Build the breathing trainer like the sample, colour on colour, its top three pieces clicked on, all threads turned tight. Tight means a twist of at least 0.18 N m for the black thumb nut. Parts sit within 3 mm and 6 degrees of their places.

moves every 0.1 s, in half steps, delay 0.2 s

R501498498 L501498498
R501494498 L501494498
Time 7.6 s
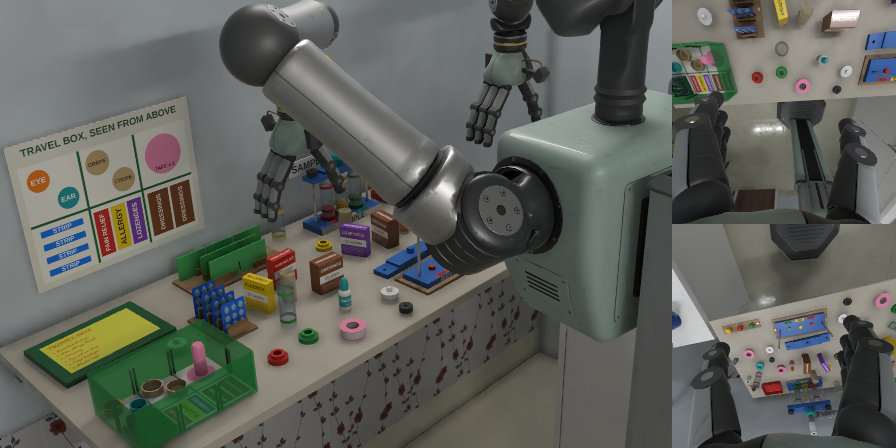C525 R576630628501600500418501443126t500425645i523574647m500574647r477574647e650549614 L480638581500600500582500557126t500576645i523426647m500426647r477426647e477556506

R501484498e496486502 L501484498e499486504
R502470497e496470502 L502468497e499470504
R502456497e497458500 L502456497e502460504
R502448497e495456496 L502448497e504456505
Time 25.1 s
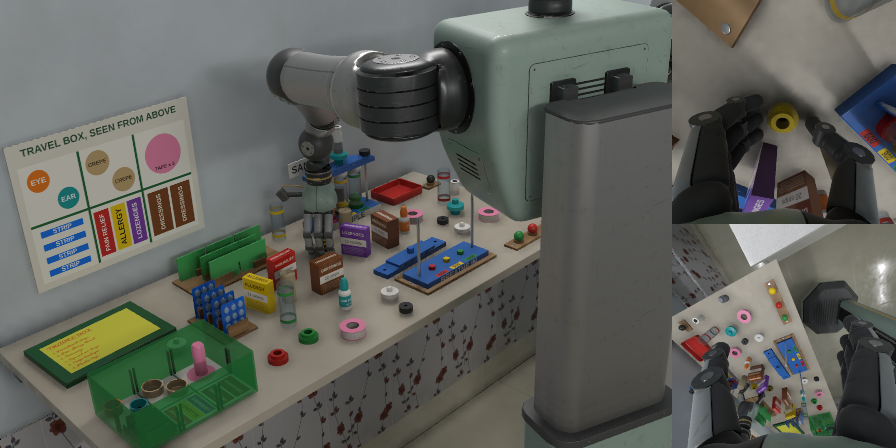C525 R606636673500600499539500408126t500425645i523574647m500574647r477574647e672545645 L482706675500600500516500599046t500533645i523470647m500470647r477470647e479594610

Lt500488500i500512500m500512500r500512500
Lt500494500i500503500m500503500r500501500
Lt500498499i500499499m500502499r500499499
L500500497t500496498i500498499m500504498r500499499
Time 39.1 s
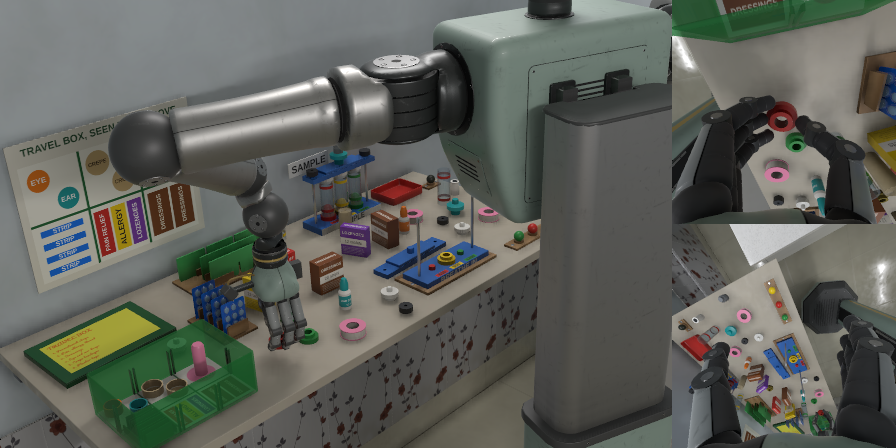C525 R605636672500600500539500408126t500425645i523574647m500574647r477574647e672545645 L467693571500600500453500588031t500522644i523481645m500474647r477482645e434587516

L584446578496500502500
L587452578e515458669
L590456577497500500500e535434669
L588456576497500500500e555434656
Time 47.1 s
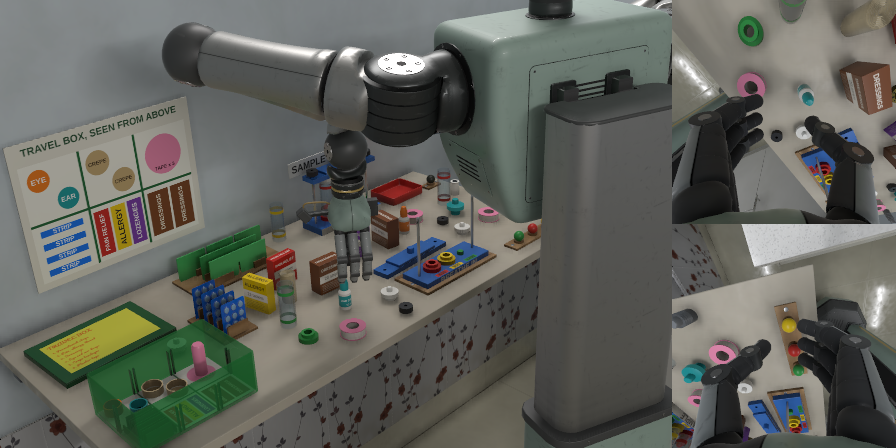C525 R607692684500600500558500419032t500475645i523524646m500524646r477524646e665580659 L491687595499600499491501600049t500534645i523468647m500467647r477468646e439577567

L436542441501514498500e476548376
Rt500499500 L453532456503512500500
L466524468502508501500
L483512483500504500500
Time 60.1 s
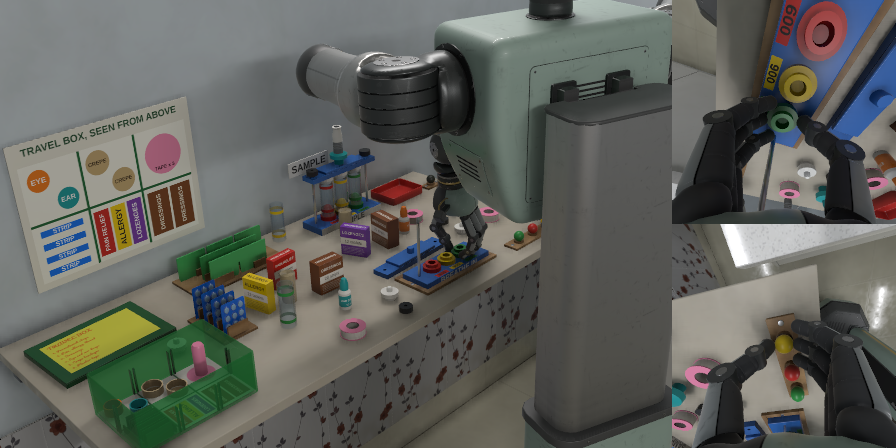C525 R609704683500600500558500419021t500480645i523518646m500519646r477518646e664587660 L555701651509600504415505553034t500525645i523482645m500473647r477481646e491595616

Ri500496499r500496499 Lt500512499i500488501m500492499r500488500
Rm500493498 Lt500512499i500489501m500495499r500490500
Ri500497499m500491497r500497499 Li500492501m500498500
Ri500498500m500490497r500498500 Lt500502500m500501500r500497501
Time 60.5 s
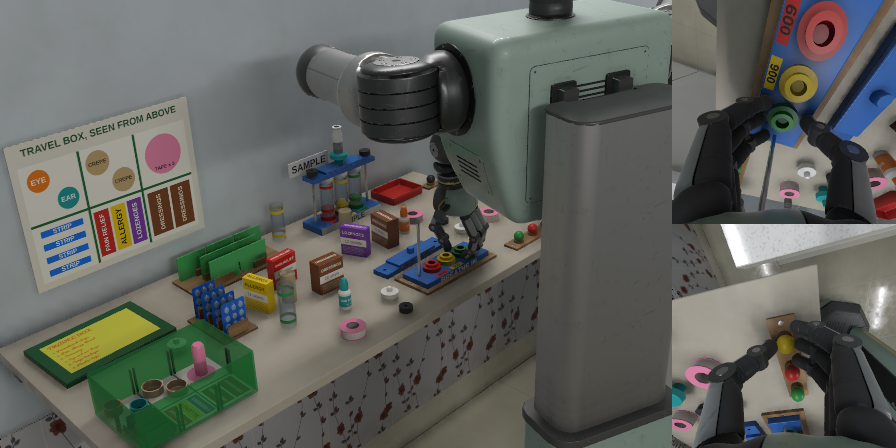C525 R609704683500600500558500419018t500484643i523515645m500520647r477515645e664587660 L555701651509600504415505553047t500532645i523474646m500467647r477472646e491595616

Lt500498501
L500496497
R500494497i500499500r500499500 L498490496
R499474492t500506498m500490497 L492472497t500499500
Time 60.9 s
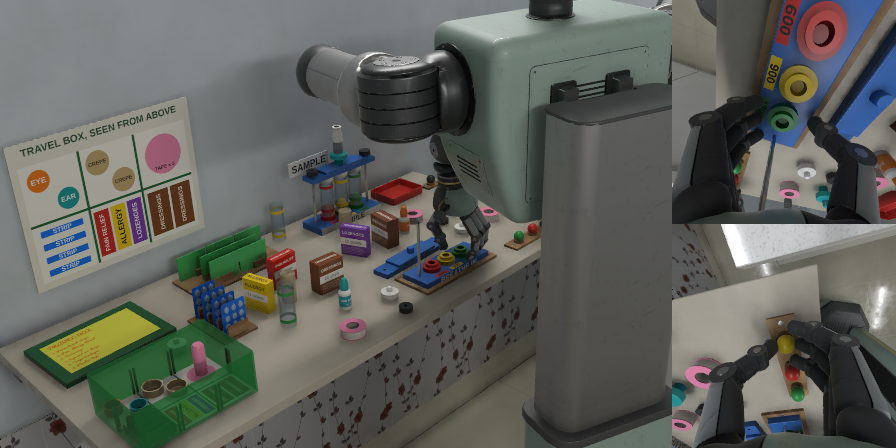C525 R609704683500600500558500419017t500484643i523513645m500520647r477513645e664587660 L555701651509600504415505553051t500535645i523468647m500467647r477468647e491595616

R494450481 L482452497
R481436451499502502500 L455432494
R467438419496504505500 L425420487
R453444404495504506500e498478499 L401426483497500500500e425442460
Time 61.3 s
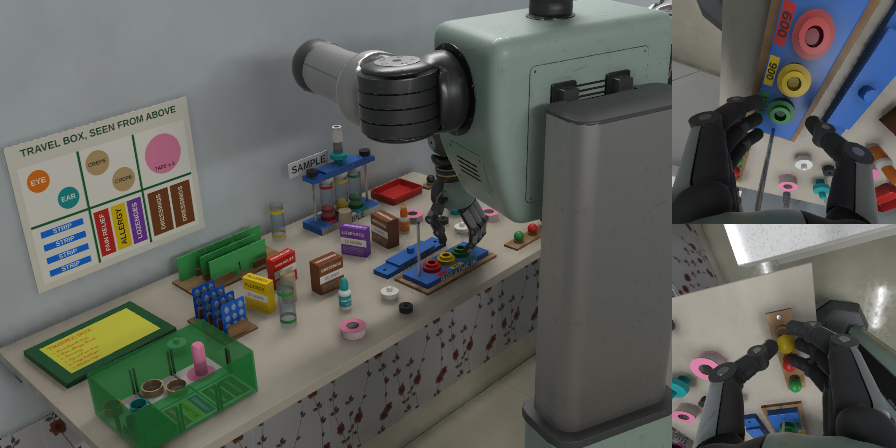C525 R608697681499600500558500418017t500484643i523512645m500519647r477512645e667583659 L552694651509600505415505553049t500534645i523468647m500467647r477468647e485588614

R442452403494504505500 L392438478496500502500e427444454
R433456412494504505500 L388452473
R426456419495506506500 L386464466496500502500
R417454430495506506500 L389480456
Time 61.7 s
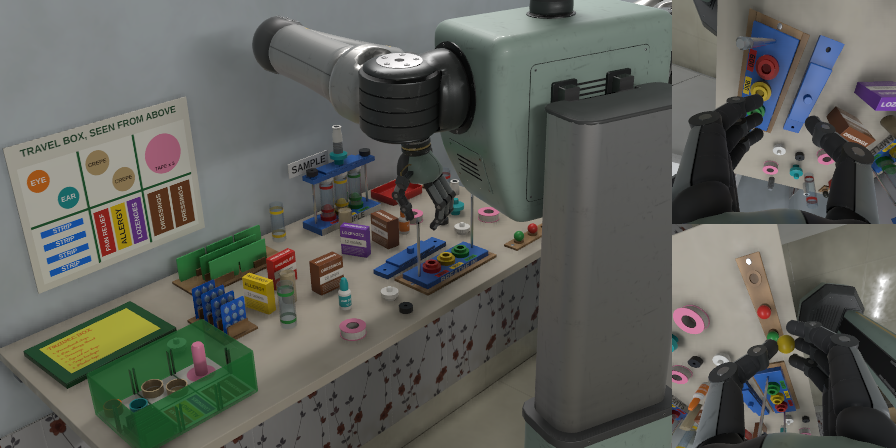C525 R595684658494600496555500416017t500484643i523512645m500520647r477512645e665579660 L527677646508600503415505553049t500534645i523468647m500467647r477468647e467577603

R408454440495506506500e420478526 L388496446498500503500
R398464453495506506500e412482525 L393504437
R391480463494504508500e406496521 L395506431498500503500
R396516476495504506500 L400508423496500502500
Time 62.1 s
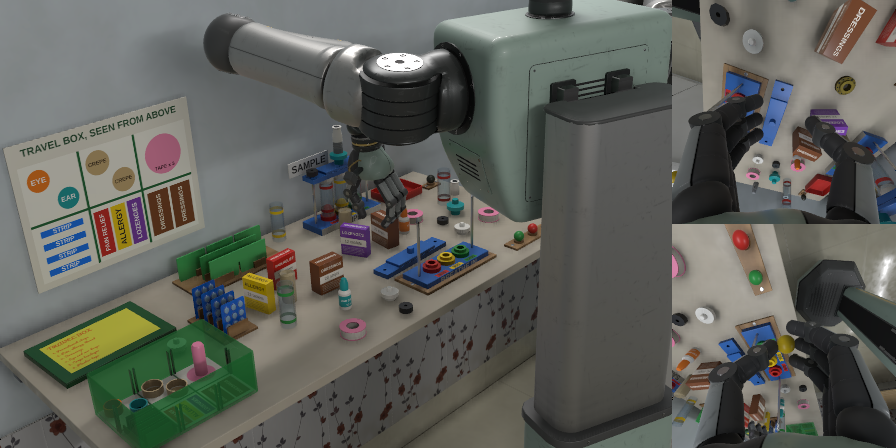C525 R577676647489599494551501414017t500484643i523512645m500520647r477512645e648576665 L505675637506600502415505553049t500534645i523468647m500467647r477468647e450574586

R405550488495504506500 L408506416e451498405
R422570495496504505500 L414506408496500502500
R443574500499504504500 L424506408498500503500
R466566500499502504500 L434506407498500503500
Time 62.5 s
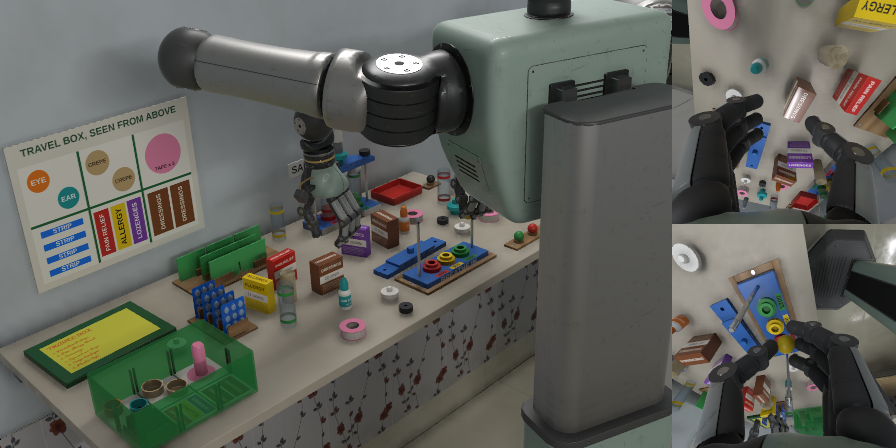C525 R555682643485598491548499412017t500484643i523512645m500519647r477512645e629582668 L483677620506600500415505553049t500534645i523468647m500467647r477468647e438574564

R487550501 L445504413
R499526502 L462502430
R502510501t500505499m500489497 L473500448498500503500
L487500473
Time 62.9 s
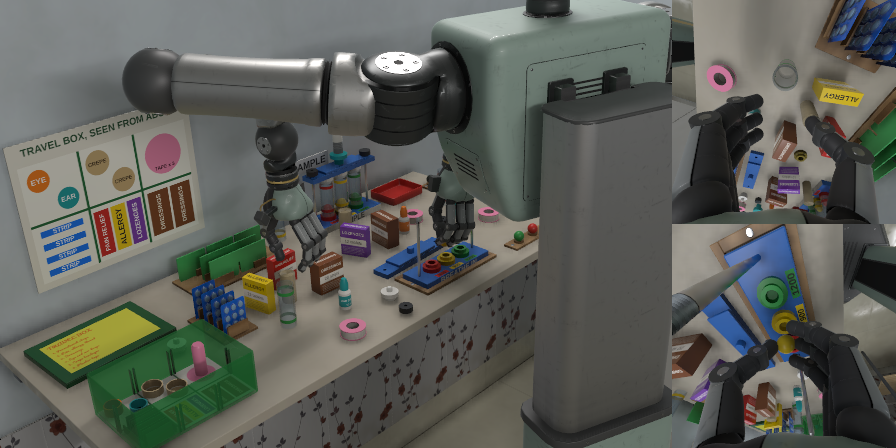C525 R548695643484598490547499412017t500484643i523512645m500519647r477512645e623591668 L468679601505600499415505553049t500534645i523468647m500467647r477468647e433578541

hold
R504498501
hold
Rt500507498i500499500r500499500
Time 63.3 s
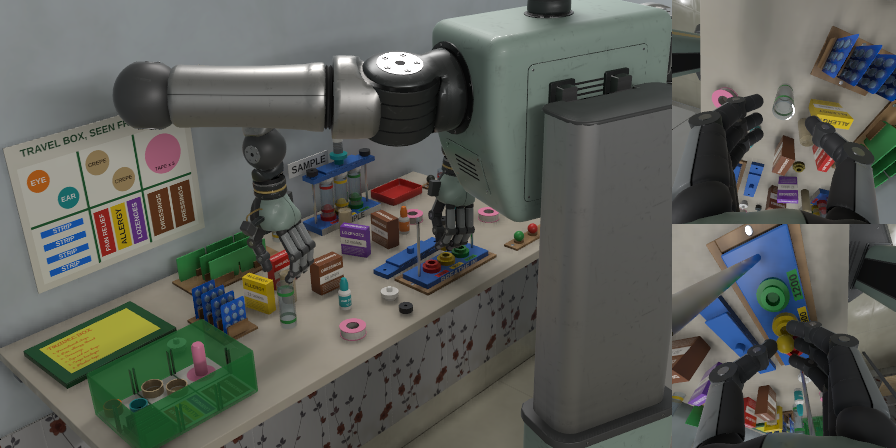C525 R547695643483598491547500412017t500484644i523512645m500519647r477512645e623591668 L465679596504600498415504553049t500534645i523468647m500467647r477468647e433578538

hold
R504498498 L504496498
R506498499t500507498i500499500m500489496r500499500 L506496499
L506498502
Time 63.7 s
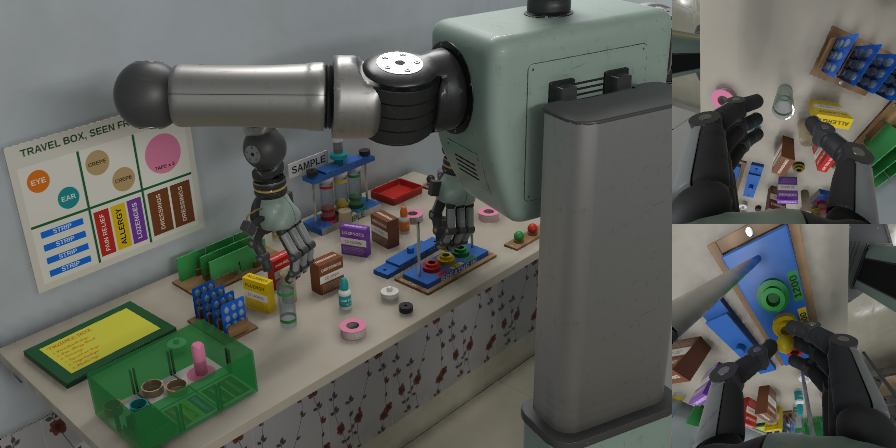C525 R548695643483598491547500412017t500484644i523511645m500519647r477511645e623591668 L466679596503600498415504553049t500534645i523468647m500467647r477468647e433578538

hold
hold
hold
L502498497
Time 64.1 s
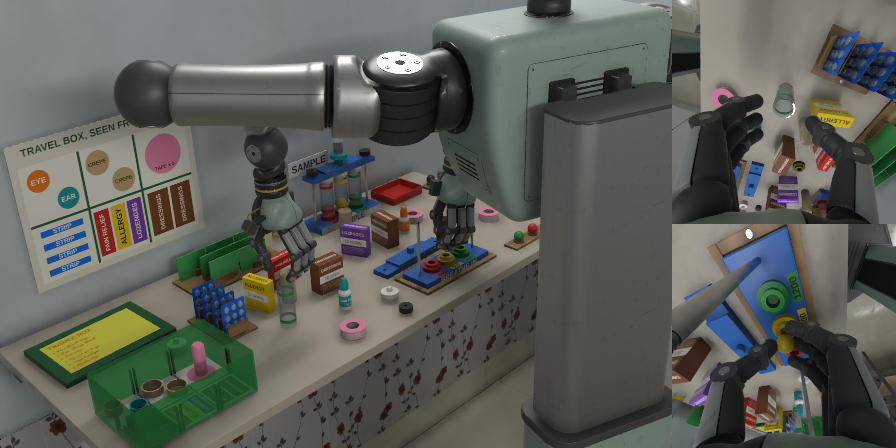C525 R548695643483598491547500412017t500484645i523510645m500519647r477510645e624591668 L466679596503600498415504553049t500534645i523468647m500467647r477468647e433578538

hold
hold
R503500500
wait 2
R502500497
R504502495
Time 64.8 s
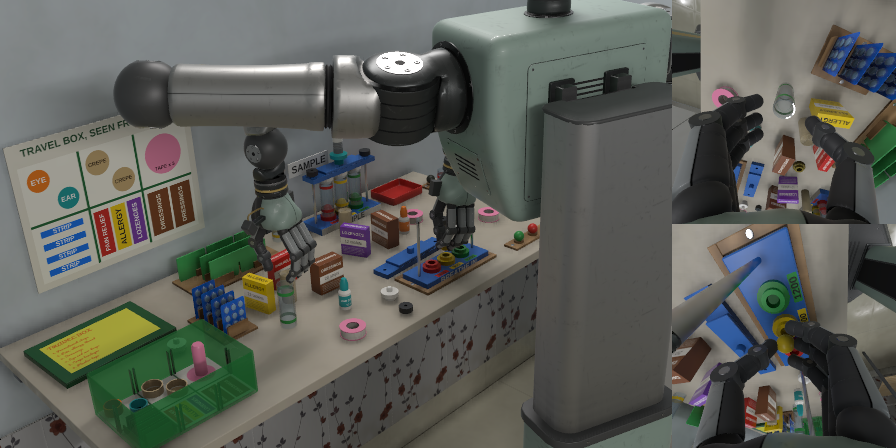C525 R548695643483598491547500412017t500484645i523510645m500519647r477510645e624591668 L466679596503600498415504553049t500534645i523468647m500467647r477468647e433578538

R505506496
R504510498
R503508500t500508497m500488496
R503506500
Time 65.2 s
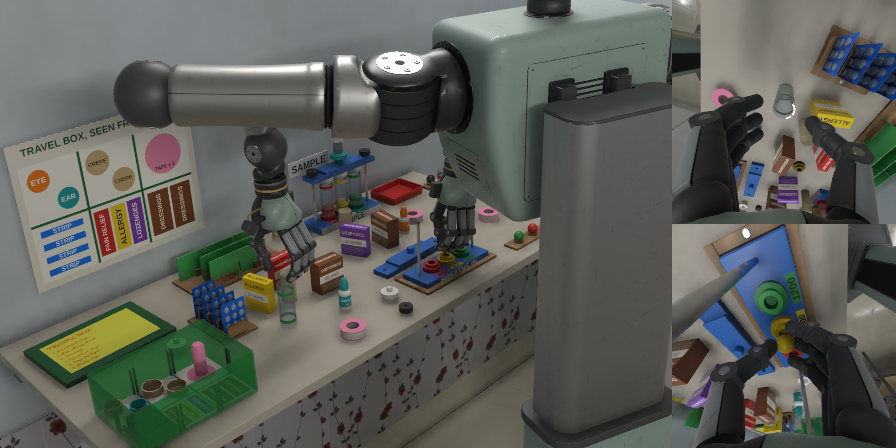C525 R548697643483598491547500412017t500484645i523510645m500519647r477510645e624592668 L466679596503600498415504553049t500534645i523468647m500467647r477468647e433578538

R503506500
R501506498
R501506498
R503504500
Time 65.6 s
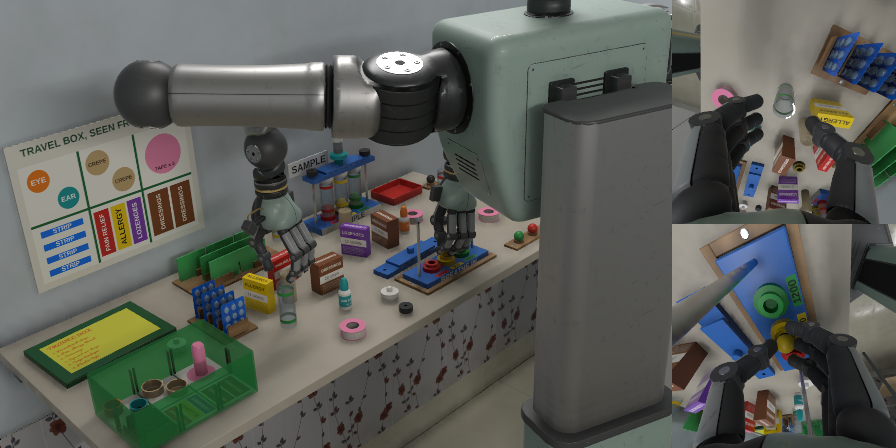C525 R548698643483598491547500412017t500484644i523510645m500519647r477510645e623593667 L466679596503600498415504553049t500534645i523468647m500467647r477468647e433578538

R503498500
hold
hold
hold
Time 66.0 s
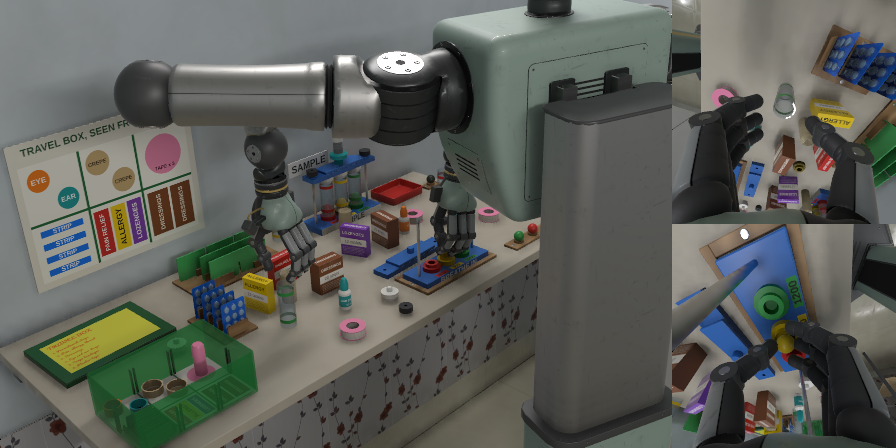C525 R548698643483598491547500412017t500484644i523510645m500519647r477510645e623593667 L466679596503600498415504553049t500534645i523468647m500467647r477468647e433578538

hold
hold
Rt500506498m500489496
R501498498t500503499m500495499
Rt500499500m500501500
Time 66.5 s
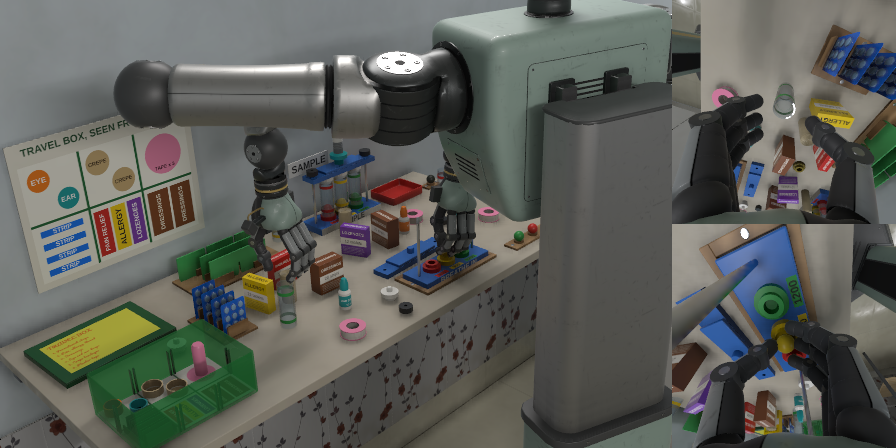C525 R548698643483598491547500412017t500484644i523510645m500519647r477510645e623593667 L466679596503600498415504553049t500534645i523468647m500467647r477468647e433578538

Ri500501500r500501500
R504498498t500499500
Rt500499500i500502500m500501500r500502500
Rt500498500i500503500m500502500r500503500
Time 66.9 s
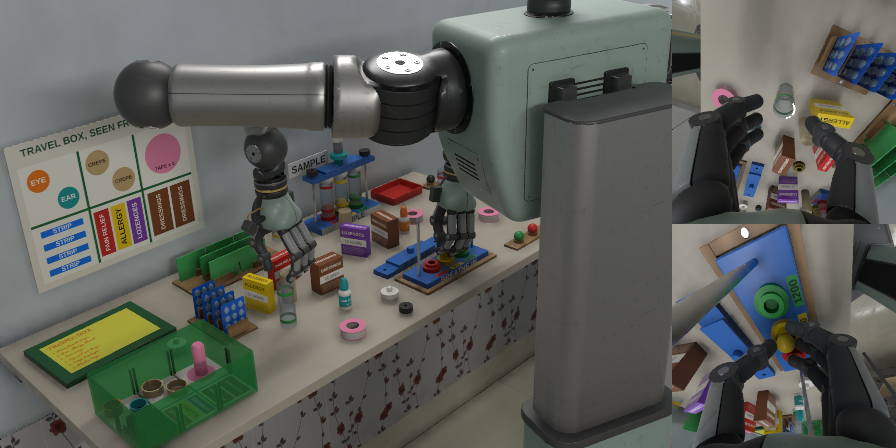C525 R548698643483598491547500412020t500483645i523511645m500521647r477511645e623593667 L466679596503600498415504553049t500534645i523468647m500467647r477468647e433578538

Rt500494500i500508501m500505500r500508501
Rt500491500i500511501m500506499r500511501
Rt500493500i500510501m500504499r500510501
R503496500i500507501m500501500r500507501
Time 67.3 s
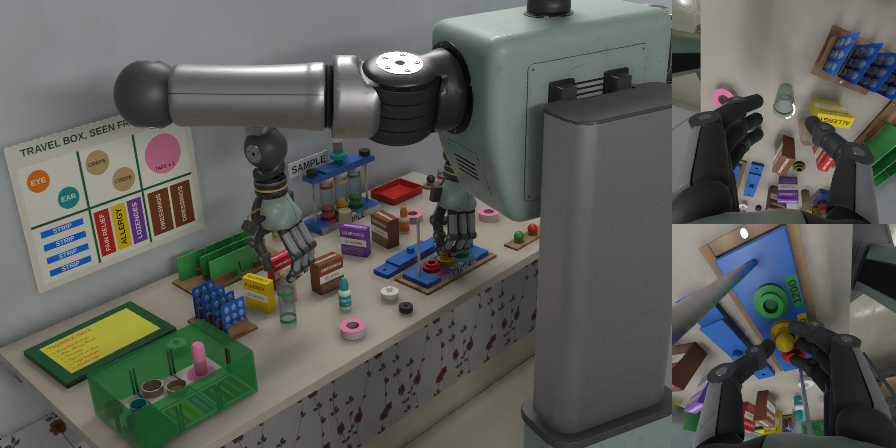C525 R548698643483598491547500412031t500477645i523519646m500525647r477519646e624593667 L466679596504600498415504553049t500534645i523468647m500467647r477468647e433578538

R503492500t500498500
R504476498
R512454497m500499500
R535432493501498498500i500501500r500501500
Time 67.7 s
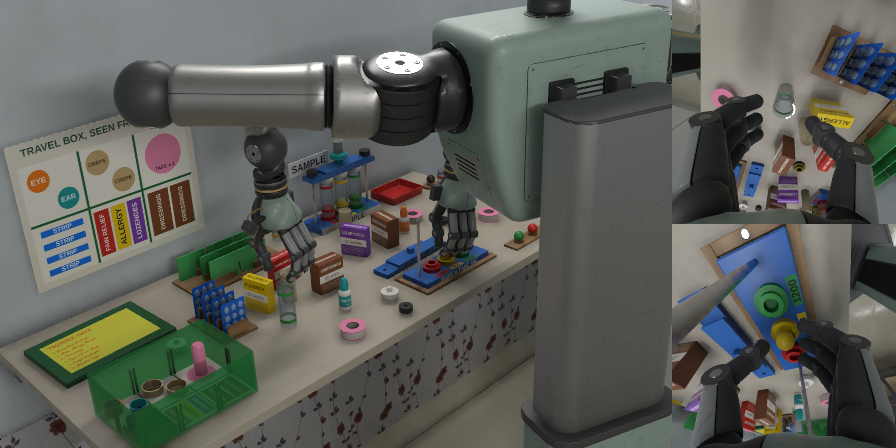C525 R548695643483598491547500412034t500474645i523524646m500526647r477524646e624591668 L466679596504600498415504553049t500534645i523468647m500467647r477468647e433578538

R560416492502498497500
R584418494504496495500
R597436499503494492500e577448492
R603476511503494492500e579472486
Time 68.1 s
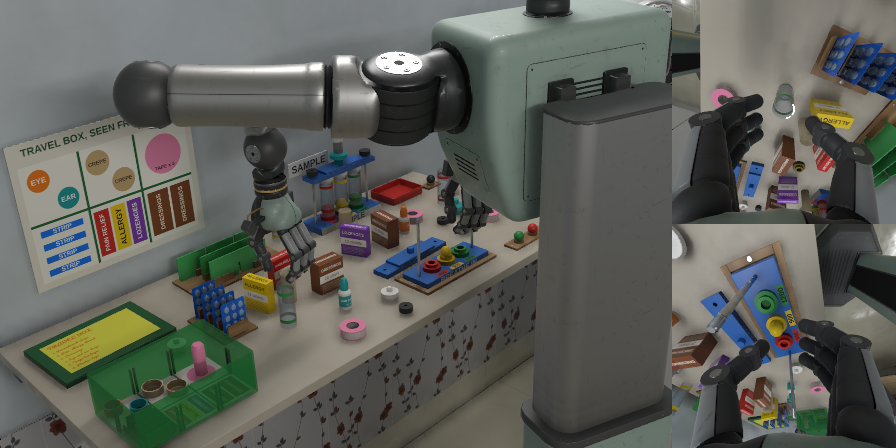C525 R560680642485599492549501413034t500474645i523525646m500525647r477525646e636581668 L466679596504600498415504553049t500534645i523468647m500467647r477468647e433578538

R604512526504494491500e581496484
R597536543504494491500e572510483
R585546560506494492500
R576550572506494492500
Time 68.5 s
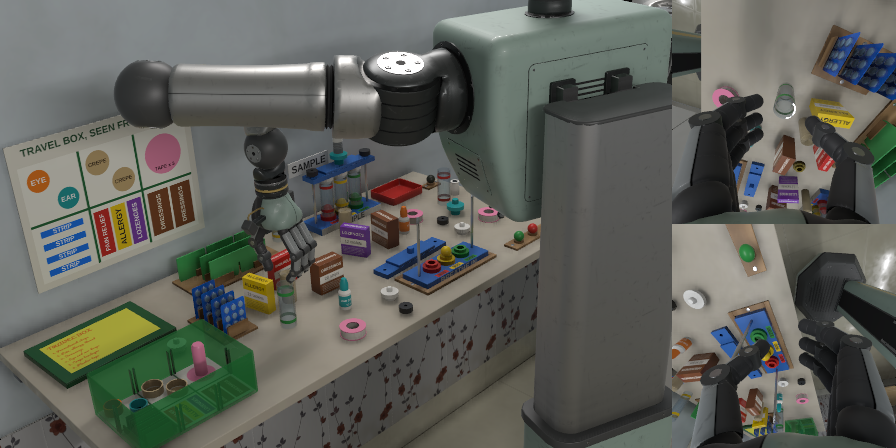C525 R582680647491599495553500415034t500474645i523525646m500525647r477525646e654578664 L466679596503600498415504553049t500534645i523468647m500467647r477468647e433578538

R564546581506494492500
R549540582505494494500
R534534576505496494500
R524528562504498495500
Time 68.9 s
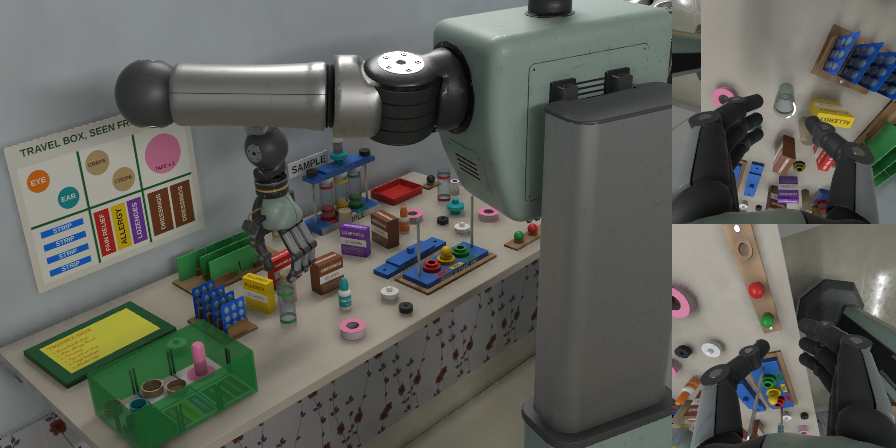C525 R597691667498600498557500418034t500474645i523525646m500525647r477525646e662582661 L466679596503600498415504553049t500534645i523468647m500467647r477468647e433578538

R514518545504498498500
R506508522
hold
hold
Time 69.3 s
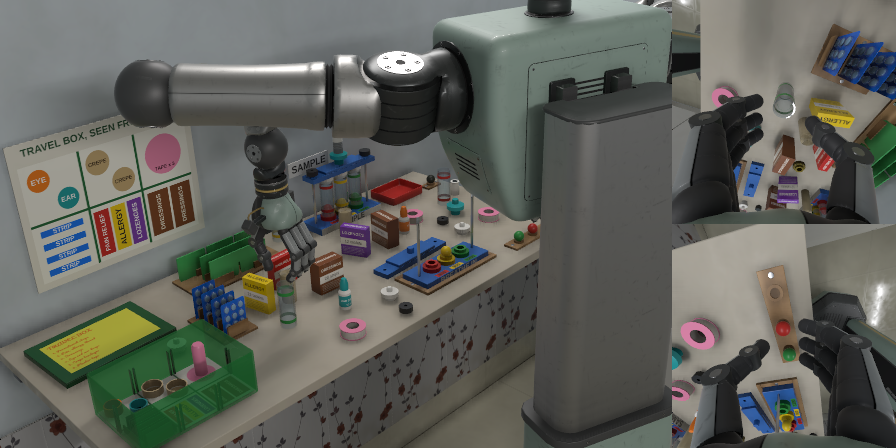C525 R600695675500600500558500419034t500474645i523525646m500525647r477525646e661584661 L466679596503600498415504553049t500534645i523468647m500467647r477468647e433578538

hold
hold
hold
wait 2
R501504498
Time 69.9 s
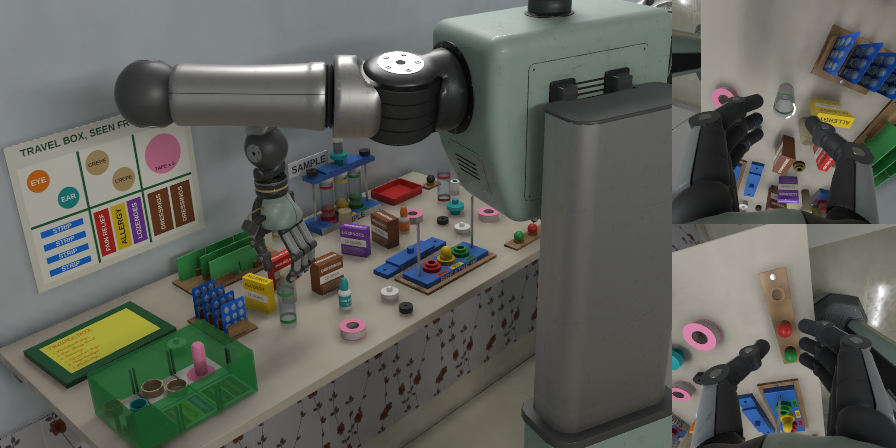C525 R600695675500600500558500419034t500474645i523525646m500525647r477525646e661584661 L466679596503600498415504553049t500534645i523468647m500467647r477468647e433578538

R498512499
R498522499
R501528498
R502530497e486510505
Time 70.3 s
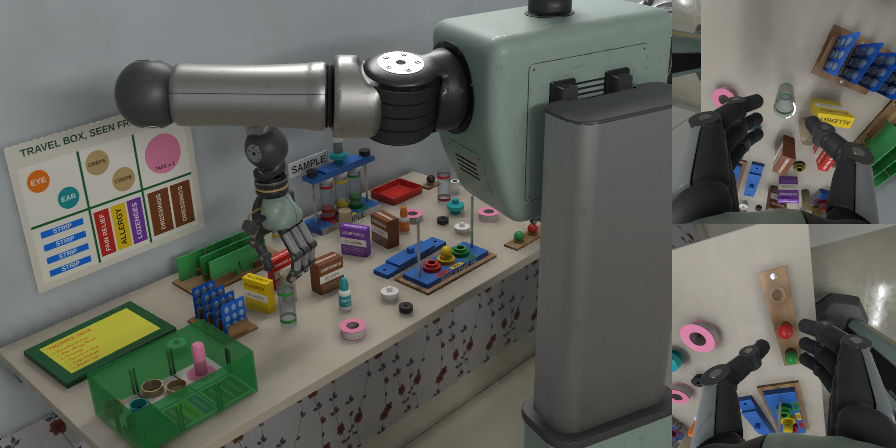C525 R599699675500600500558500419034t500474645i523525646m500525647r477525646e660585662 L466679596503600498415504553049t500534645i523468647m500467647r477468647e433578538

R501528498
R501520498
R502514497
R501508498
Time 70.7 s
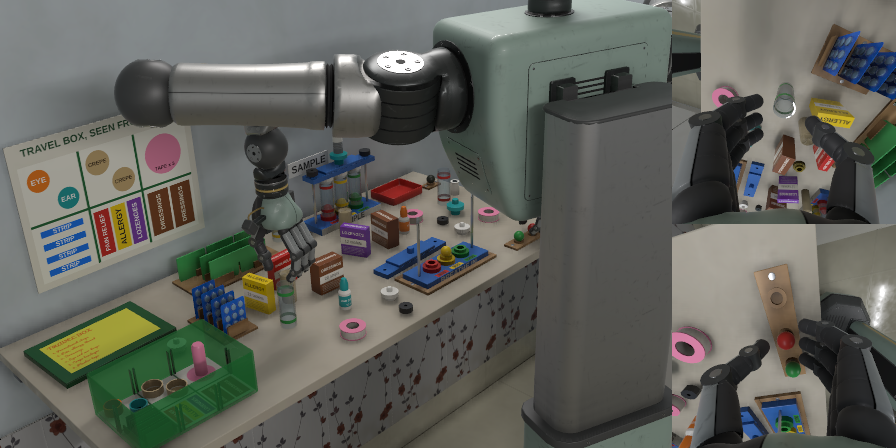C525 R599704675500600500558500419034t500474645i523525646m500525647r477525646e658588662 L466679596503600498415504553049t500534645i523468647m500467647r477468647e433578538

hold
R501498498
hold
Rt500501500i500499500m500498500r500499500
Rt500505500i500495500m500494500r500495500
Rt500508500i500492500m500491500r500492500
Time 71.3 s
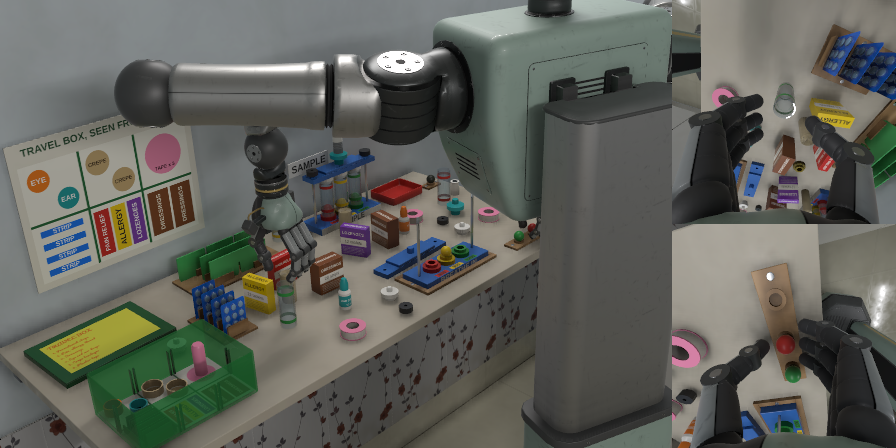C525 R599705675500600500558500419033t500474645i523525646m500525647r477525646e658589662 L466679596503600498415504553049t500534645i523468647m500467647r477468647e433578538

Rt500511500i500489500r500489500
Rt500505500i500495500m500494500r500495500
Rt500499500i500495500m500499500r500495500
Rt500502499i500500499m500496499r500500499
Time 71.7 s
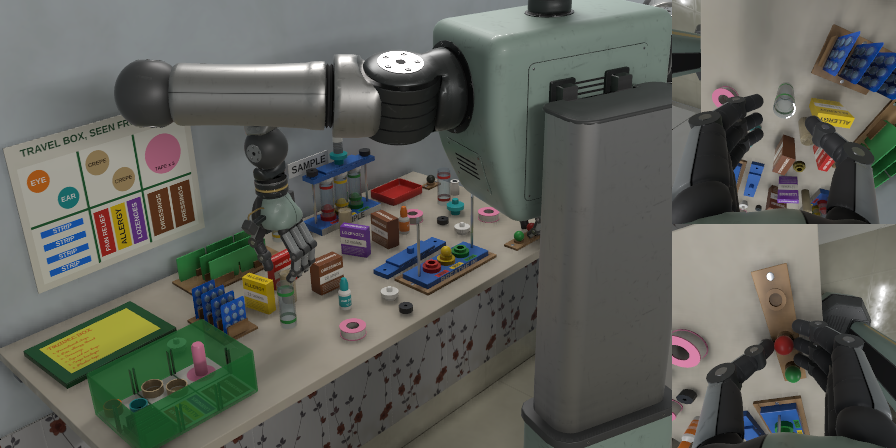C525 R599705675500600500558500419020t500481645i523516647m500519647r477516647e658588662 L466679596503600498415504553049t500534645i523468647m500467647r477468647e433578538

Rt500507498i500498499m500494498r500498499
Rt500512496i500497498m500493497r500497498
Ri500497499m500493497r500497499
Ri500497499m500490497r500497499
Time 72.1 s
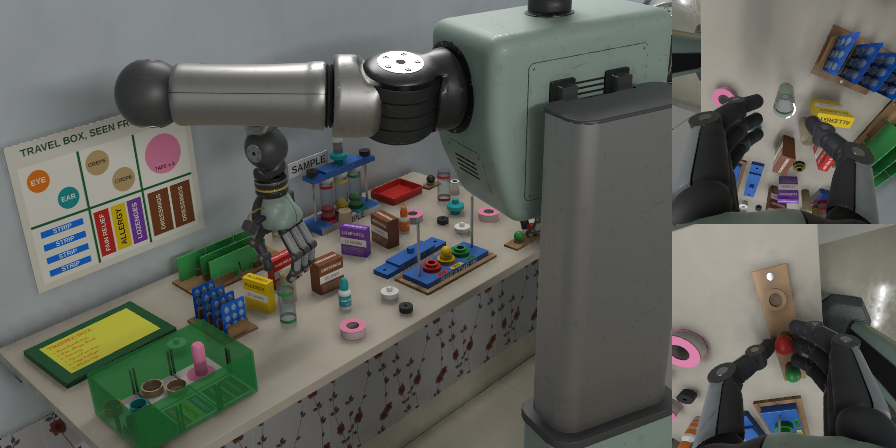C525 R599705675500600500558500419018t500482645i523514645m500519647r477514645e658588662 L466679596503600498415504553049t500534645i523468647m500467647r477468647e433578538

hold
R501494498m500487496
R500474497t500507498i500499500r500499500
R493450493
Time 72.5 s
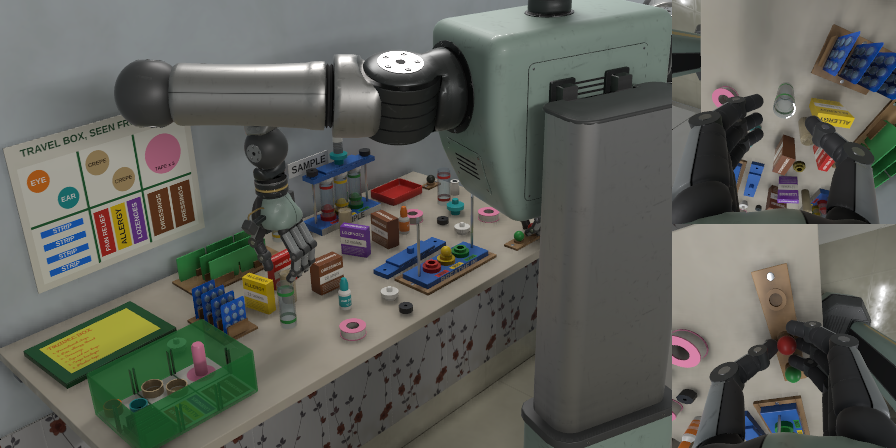C525 R599704675500600500558500419018t500485644i523511645m500520648r477511645e658588662 L466679596503600498415504553049t500534645i523468647m500467647r477468647e433578538

R475428480
R456414465497500500500
R440414456496498502500
R430420449496498505500e457458511
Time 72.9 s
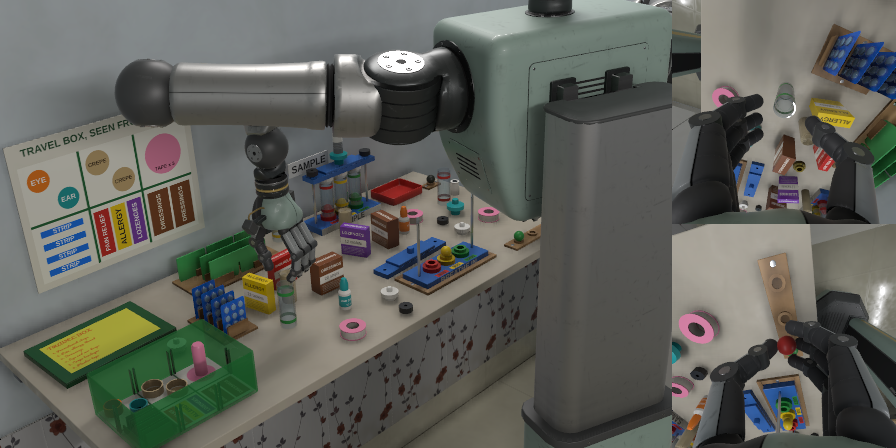C525 R594690671499600500558500419018t500484644i523511645m500520648r477511645e658582663 L466679596503600498415504553049t500534645i523468647m500467647r477468647e433578538

R429426448496500505500e450460511
R429424448
R428430445495500504500
R427438444495500504500
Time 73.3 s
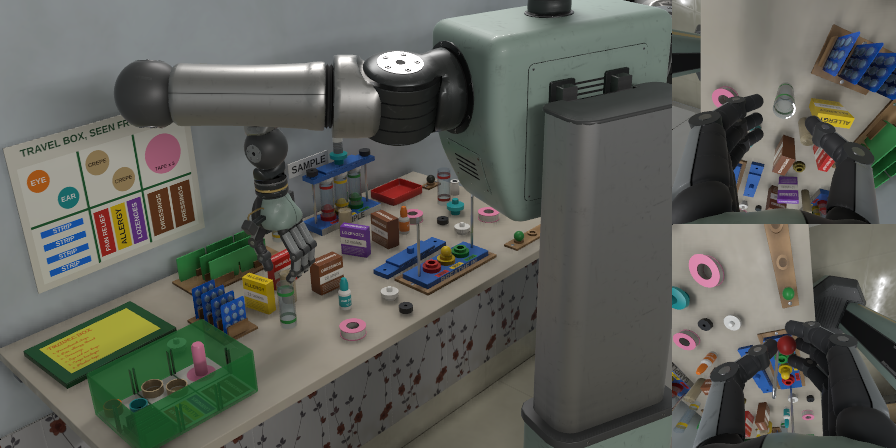C525 R578673660496600498559501419018t500484644i523511645m500520648r477511645e648573665 L466679596503600498415504553049t500534645i523468647m500467647r477468647e433578538

R418458440496500505500
R413484436496500505500
R409502434494500505500e406504503
R411512435495500506500
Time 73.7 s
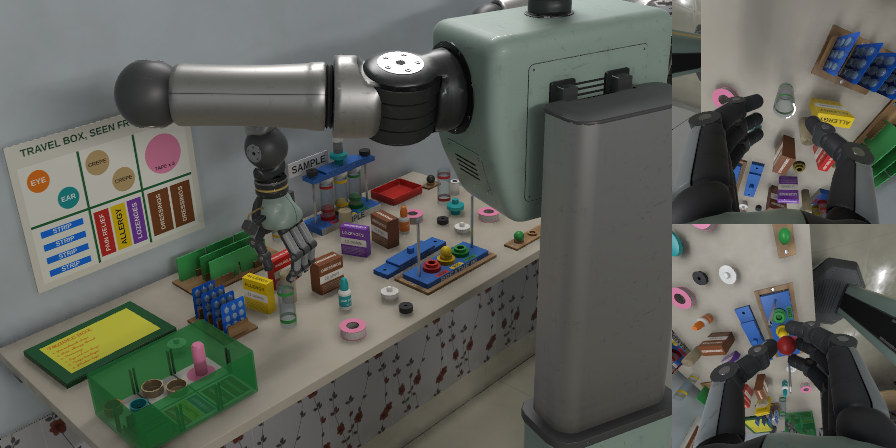C525 R559664648493600495558500419018t500484644i523511645m500520648r477511645e632570667 L466679596503600498415504553049t500534645i523468647m500467647r477468647e433578538

R419534441496500505500
R435558453496500505500
R466578473
R491588491
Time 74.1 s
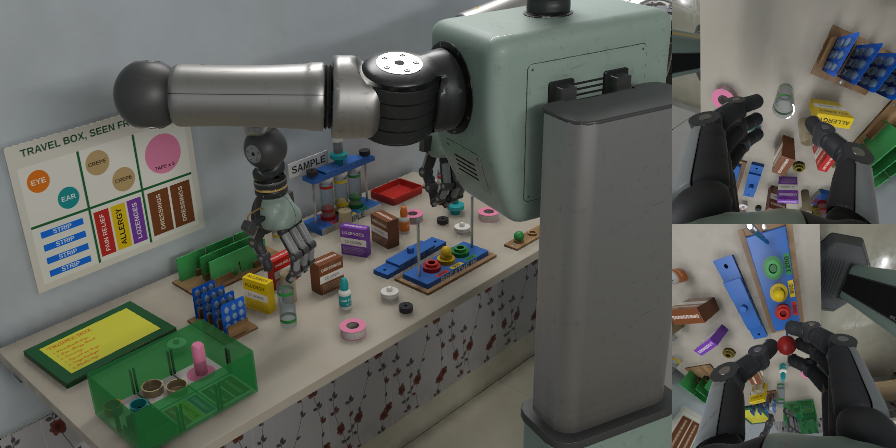C525 R541672635490599492558499419018t500484644i523511645m500520648r477511645e613576666 L466679596504600498415504553049t500534645i523468647m500467647r477468647e433578538

R503586500
R504578501
R506560499e492532497
R504540498e492518497
